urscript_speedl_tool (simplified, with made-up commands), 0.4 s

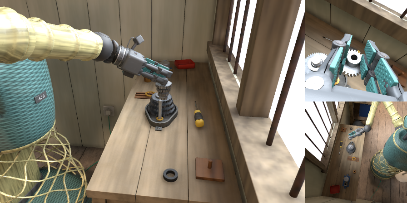R 35 312 750, 87 47 17, 20 -1 -98, 28. Camera 521, 0 49 87, 100 0 0

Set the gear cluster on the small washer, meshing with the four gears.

speedl(in_tool([-0.027, -0.052, -0.003, 0.07, 0.00, -0.02]), a=5)
rq_move(216)
